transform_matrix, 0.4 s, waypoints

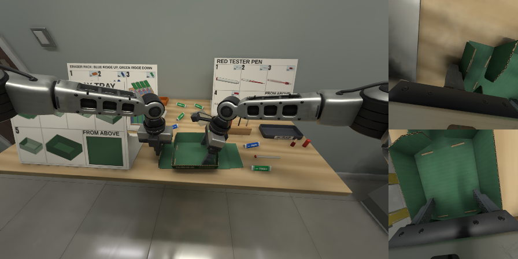R 461 -40 16, 0 31 -95, 100 -1 0, 91. L 461 141 13, 0 8 -100, 0 -100 -8, 0. Base. Head 0 40. Camera 123 0 412, 77 0 -64, 0 -100 0
right matrix: 0.005 1.000 0.002 0.461 0.949 -0.005 0.315 -0.040 0.315 0.001 -0.949 0.016; gripper: 0.091
left matrix: 1.000 -0.002 0.004 0.461 -0.002 -0.997 0.081 0.141 0.004 -0.081 -0.997 0.013; gripper: 0.000
base: 0.000 0.000 0.000
head: 0.000 0.699

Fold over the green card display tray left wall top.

right matrix: 0.006 1.000 -0.003 0.459 0.951 -0.005 0.308 -0.041 0.308 -0.005 -0.951 0.003; gripper: 0.092
left matrix: 1.000 -0.008 -0.003 0.462 -0.008 -0.997 0.071 0.131 -0.003 -0.071 -0.997 0.020
